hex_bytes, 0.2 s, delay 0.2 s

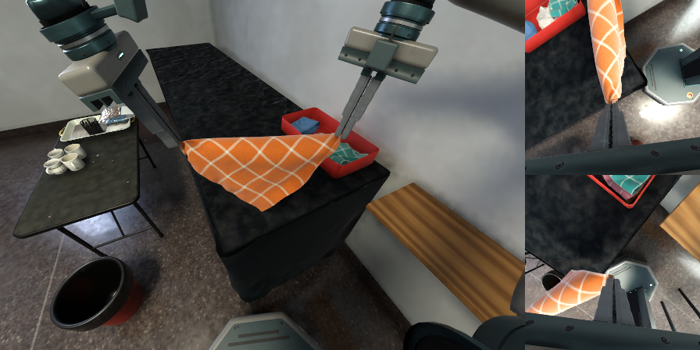R 172 224 346, -21 97 -10, 81 11 -57, 2. L -183 224 317, 23 96 14, 10 11 -99, 2. Base. Head -6 46. Camera 522, 0 72 70, 100 0 0

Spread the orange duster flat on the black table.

8437FF8B17C2812802FFF7D47ED8AF7D97FA805F54800800800800800
